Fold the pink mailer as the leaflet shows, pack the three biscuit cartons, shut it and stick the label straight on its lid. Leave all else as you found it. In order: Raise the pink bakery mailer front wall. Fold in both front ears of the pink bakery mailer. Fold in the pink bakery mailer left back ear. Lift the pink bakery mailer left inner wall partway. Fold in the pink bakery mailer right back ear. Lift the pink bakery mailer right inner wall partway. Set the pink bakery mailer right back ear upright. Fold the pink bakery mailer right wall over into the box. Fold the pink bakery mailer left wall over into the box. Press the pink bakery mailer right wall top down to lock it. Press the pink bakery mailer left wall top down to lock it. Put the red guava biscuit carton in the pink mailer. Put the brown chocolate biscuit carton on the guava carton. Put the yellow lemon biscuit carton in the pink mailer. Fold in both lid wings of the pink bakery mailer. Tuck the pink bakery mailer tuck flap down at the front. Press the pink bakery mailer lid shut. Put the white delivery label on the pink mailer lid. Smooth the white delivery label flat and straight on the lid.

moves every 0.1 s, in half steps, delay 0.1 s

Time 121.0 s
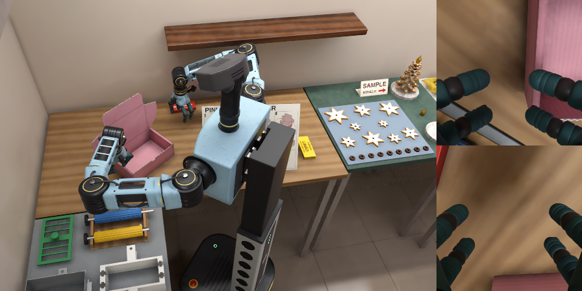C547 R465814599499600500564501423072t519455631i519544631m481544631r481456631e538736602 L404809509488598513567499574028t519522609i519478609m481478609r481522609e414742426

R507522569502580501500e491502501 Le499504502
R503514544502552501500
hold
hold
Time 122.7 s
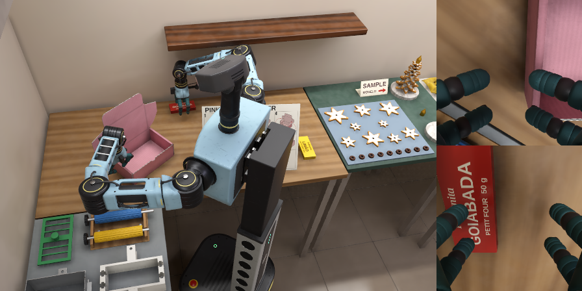C547 R464822622500600500526500403073t519455631i519544631m481544631r481456631e532738602 L404809509488598512567499574028t519522609i519478609m481478609r481522609e414742426

R498540542
R497542525
R498534512
hold
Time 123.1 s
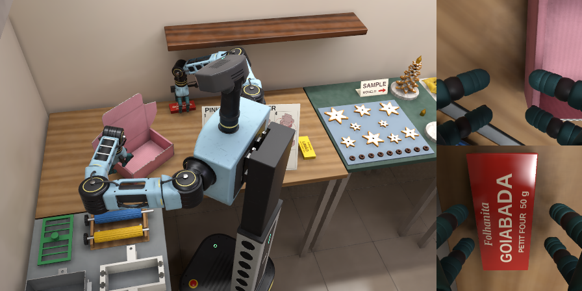C547 R464828629500600500525500403073t519455631i519544631m481544631r481456631e528741602 L404809509488598512567499574028t519522609i519478609m481478609r481522609e414742426

hold
hold
hold
Rt500504500i500495500m500495500r500506500
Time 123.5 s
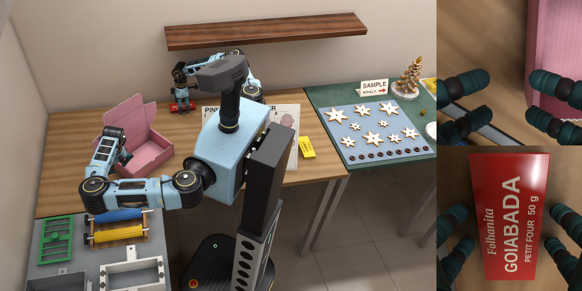C547 R463830630500600500525500403073t519455631i519544631m481544631r481456631e527742601 L404809509488598512567499574028t519522609i519478609m481478609r481522609e414742426

hold
Rt500504500
Rt500504500i500495500m500495500r500505500
Rt500505500i500495500m500495500r500505500
Ri500495500m500495500r500505500
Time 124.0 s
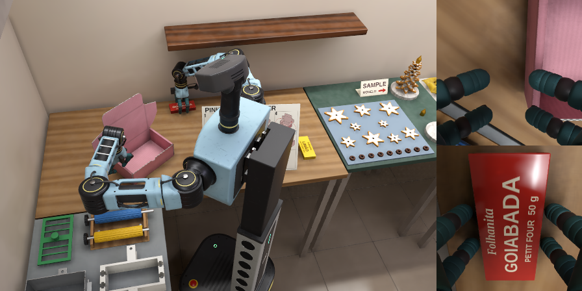C547 R463830630500600500525500403064t519460631i519539631m481539631r481462631e527742601 L404809509488598512567499574028t519522609i519478609m481478609r481522609e414742426

Rt500505500i500495500m500495500r500505500
Rt500505500i500495500m500495500r500505500
Rt500505500i500495500m500500499r500500501
Rt500502500i500497500m500497500r500503500
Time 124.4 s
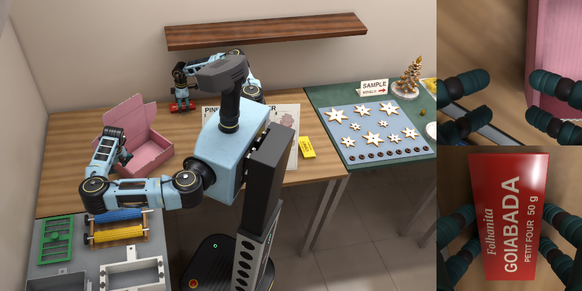C547 R463830630500600500525500403053t519465631i519535631m481535631r481466631e527742601 L404809509488598512567499574028t519522609i519478609m481478609r481522609e414742426

Rt500507498i500489498m500488498r500512498
Rt500512498i500481496m500480497r500520496
Rt500513497i500478495m500478495r500522495
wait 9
R502494494
R504478484
R508460467
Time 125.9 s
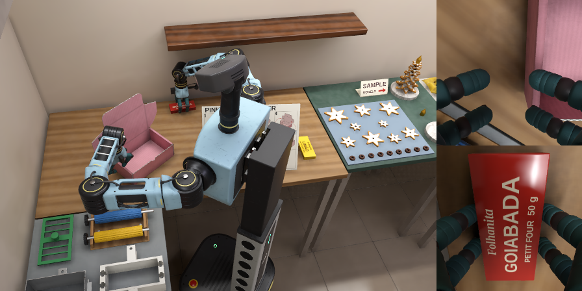C547 R463830629500600500525500403050t519467631i519533631m481533631r481467631e528742601 L404809509488598512567499574028t519522609i519478609m481478609r481522609e414742426

R513448430
R522446393
R526448365
R526454358e547480500 Le499498502
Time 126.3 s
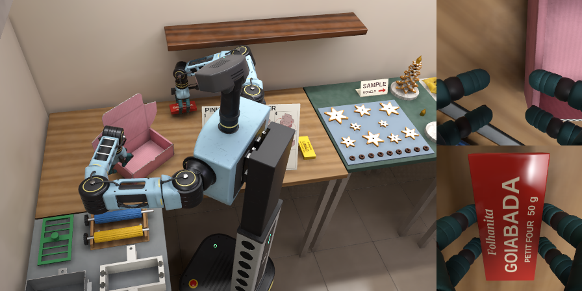C547 R465823619499600501525501403050t519467631i519533631m481533631r481467631e534739602 L404809509488598512567499574028t519522609i519478609m481478609r481522609e414742426

R519468394
R512482438
hold
hold
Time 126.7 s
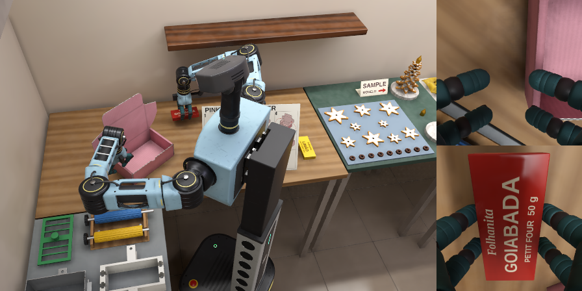C547 R468818603499600501525501403050t519467631i519533631m481533631r481467631e541736602 L404809509488598513567499574028t519522609i519478609m481478609r481522609e414742426

R502498494
hold
hold
R490478456500478500500
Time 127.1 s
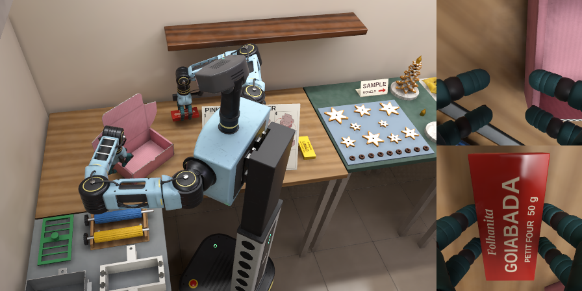C547 R468818603500600500525500403050t519467631i519533631m481533631r481467631e541736602 L404809509488598512567499574028t519522609i519478609m481478609r481522609e414742426

R478460415501454498500
R467448379501436498500
R464448365501432498500
R462456360500436500500e427478495
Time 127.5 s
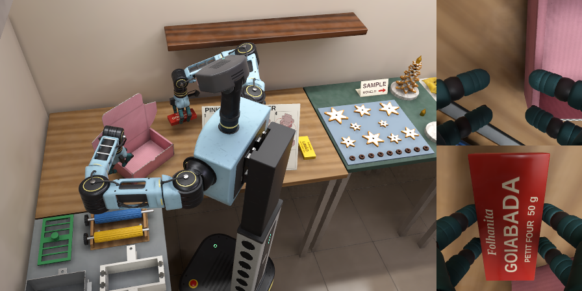C547 R465812590500600501547501412050t519467631i519533631m481533631r481467631e538735602 L404809509488598512567499574028t519522609i519478609m481478609r481522609e414742426

R456464363500442500500e414476490 Le501504504
R441476370498456499500e395480483
R425484379498470499500e377484470
R407492387
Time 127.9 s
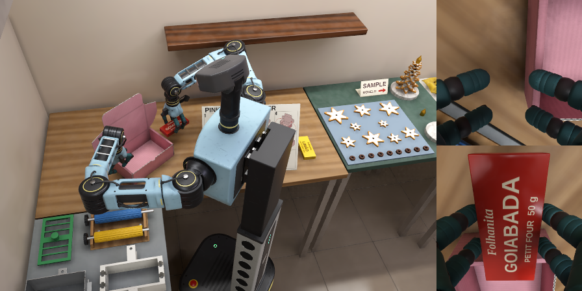C547 R455807567500600501572501431050t519467631i519533631m481533631r481467631e521731600 L404809509488598512567499574028t519522609i519478609m481478609r481522609e414742426

R394496393
R388500397
R391508403
R402530413
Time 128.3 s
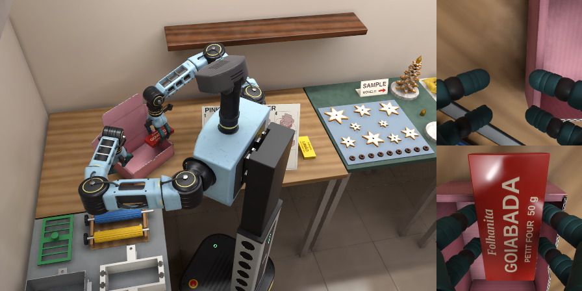C547 R438807551501600501575500433050t519467631i519533631m481533631r481467631e499731590 L404809509488598512567499574028t519522609i519478609m481478609r481522609e414742426

R420556426
R441586445
R461604460
R479602477
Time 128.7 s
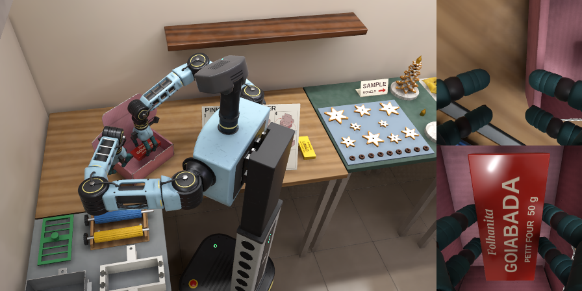C547 R427818540502600501575499433050t519467631i519533631m481533631r481467631e487738580 L404809508488598513567499574028t519522609i519478609m481478609r481522609e414742426

R491586488
R498556495
R501530498
hold
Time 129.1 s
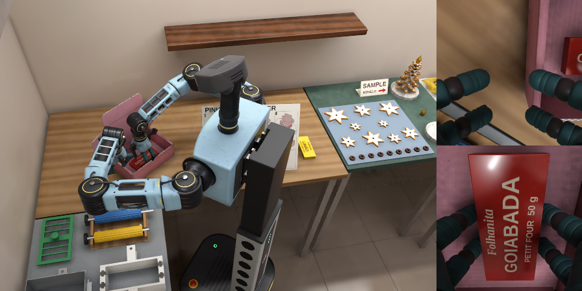C547 R426829539501600500574500433050t519467631i519533631m481533631r481467631e485744577 L404809509488598513567499574028t519522609i519478609m481478609r481522609e414742426

hold
hold
hold
hold
R503500503
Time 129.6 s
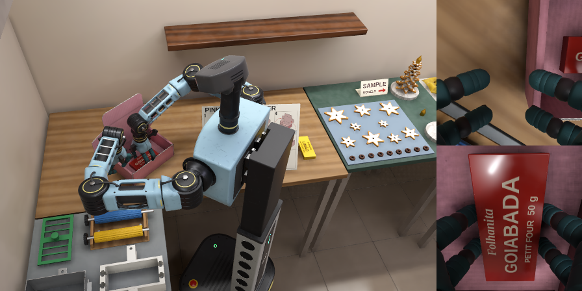C547 R426830539500600500574500433050t519467631i519533631m481533631r481468631e485744577 L404809509488598513567499574028t519522609i519478609m481478609r481522609e414742426

hold
hold
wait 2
Rt500506499i500489498m500489498r500511498 L503482467
R502500501t500499500i500499500m500499500r500499500 L504466436500498500500
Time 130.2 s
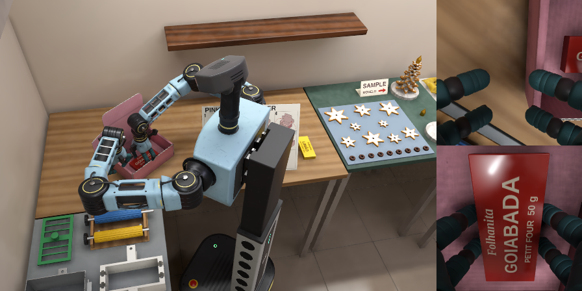C547 R426830539500600500574500433050t519467631i519533631m481533631r481468631e485744577 L404809508488598513567499574028t519522609i519478609m481478609r481522609e414742425

Rt500498500i500502500m500502500r500498500 L506456408500490500500
R503500499502500501500t500496500i500504500m500504500r500496500 L505460398499480497500
Rt500490500i500510500m500510500r500490500 L505470398498464495500
Rt500486500i500513500m500513500r500486500 L505482400497448490500
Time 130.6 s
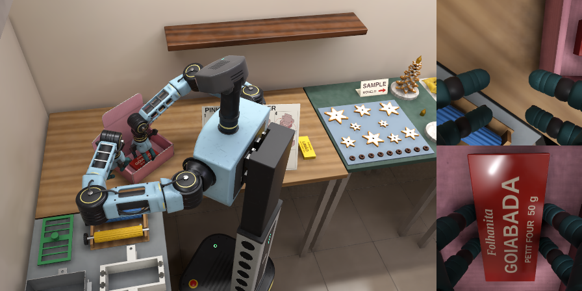C547 R426830539500600501574500433056t519464631i519536631m481536631r481464631e485744577 L404803495487598512563498578028t519522609i519478609m481478609r481522609e417739410

R502494501t500490500i500509500m500509500r500490500 L505490400498436489500
R502482501t500496500r500495500 L505496400498430489500
R502444501m500501500 L505498398496428488500
R506406502e511446517 L505498400496426488500
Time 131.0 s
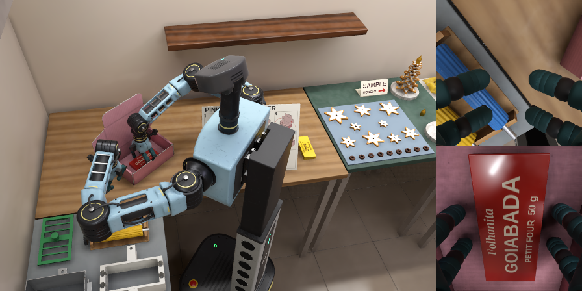C547 R426829539500600501574501433077t519453631i519546631m481546631r481454631e485744577 L405801481489599509538496592028t519522609i519478609m481478609r481522609e420739400

R516388510 L505498400496424488500
R530392522 L505498400496424488500
R554418543 L505498400496424488500
R577446562 L505496400496426488500
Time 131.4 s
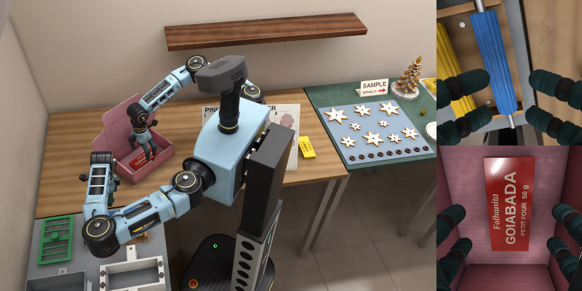C547 R427814540499600501574501433077t519453631i519546631m481546631r481454631e488735581 L405801465493600504498496600028t519522609i519478609m481478609r481522609e427739389

R595470579 L505496400496426488500
R606484588 L505498406497428490500
R613492592 L504498431496448492500
R614496595 L504498461498470495500
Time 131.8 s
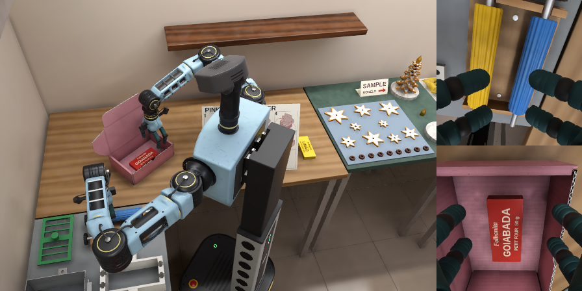C547 R440807551499600501574501433077t519453631i519546631m481546631r481454631e502731592 L406801449498600501458498591028t519522609i519478609m481478609r481522609e437739378

R611500598
R601504597
R574504572e591502518
R542504541
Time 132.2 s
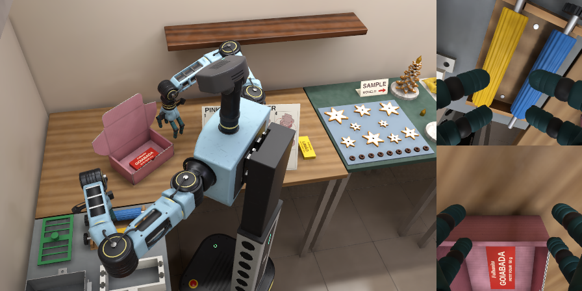C547 R458807569499600501574501433077t519453631i519546631m481546631r481454631e527732601 L406801444501600500447500585028t519522609i519478609m481478609r481522609e440738375

R520502516
hold
hold
hold
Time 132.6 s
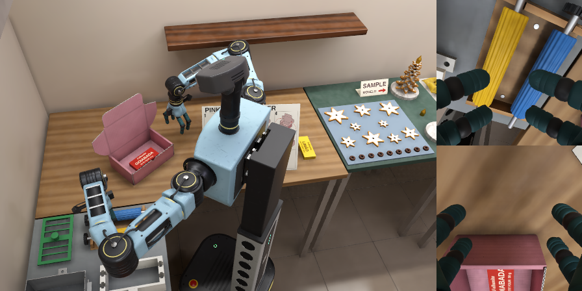C547 R462807572500600501574501433077t519453631i519546631m481546631r481454631e530732602 L406801444501600500447500585028t519522609i519478609m481478609r481522609e440739376

B499499497
B497496488
B494492475
L506498502 B491488461
